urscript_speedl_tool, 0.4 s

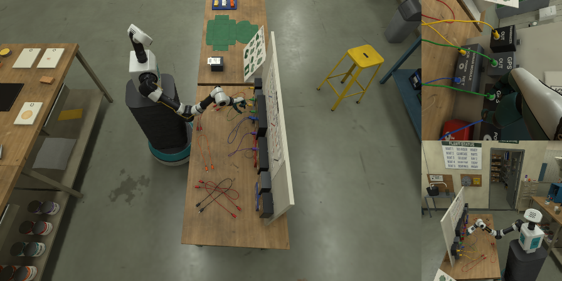R 162 1330 946, 53 79 -33, 56 -3 83, 19, tips 15 23 124, 15 71 125, 7 44 74, -10 41 66, -21 40 59. Base. Camera 1562, -4 88 47, 100 5 0

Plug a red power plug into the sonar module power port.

speedl(in_tool([0.097, -0.062, 0.020, 0.66, 0.20, 0.93]), a=5)
rq_move(205)
set_thumb([0.000, 0.000, 0.000])
set_index([0.000, 0.000, 0.000])
set_middle([0.000, 0.000, 0.000])
set_ring([0.000, 0.000, 0.000])
set_little([0.000, 0.000, 0.000])
set_base([0.000, 0.000, 0.000])
